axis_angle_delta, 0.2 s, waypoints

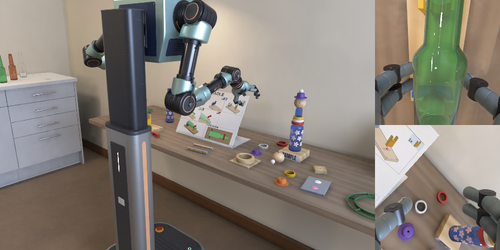R 477 -217 274, 78 4 -62, 49 -65 58, 64, tips 0 -41 146, 12 40 147, -12 40 146. L 340 518 130, 0 -1 -100, -100 1 0, 54, tips 0 37 145, 12 -34 146, -12 -35 147. Base. Camera -830 -1012 605, 70 65 -30, 68 -73 0

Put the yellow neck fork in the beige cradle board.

right position: 0.0 0.0 0.0; rotation: 0.99 -0.07 -0.09 0.1; gripper: 6.4; thumb: 0.0 0.0 0.0; index: 0.0 0.0 0.0; middle: 0.0 0.0 0.0
left position: 0.0 -0.1 -0.5; rotation: 0.99 -0.16 0.05 0.3; gripper: 4.0; thumb: 0.0 -2.5 -0.6; index: 0.0 2.0 -0.4; middle: 0.0 2.1 -0.4
base: 0.0 0.0 0.0
